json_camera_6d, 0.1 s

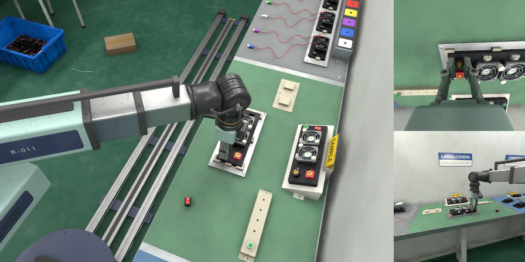R 81 55 913, 1 61 79, 36 -74 56, 19. Base. Camera 796, 0 -61 -79
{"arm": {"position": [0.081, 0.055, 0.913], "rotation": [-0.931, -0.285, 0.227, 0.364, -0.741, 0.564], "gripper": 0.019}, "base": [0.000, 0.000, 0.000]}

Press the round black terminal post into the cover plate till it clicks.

{"arm": {"position": [0.081, 0.055, 0.913], "rotation": [-0.931, -0.285, 0.227, 0.365, -0.741, 0.563], "gripper": 0.000}, "base": [0.000, 0.000, 0.000]}
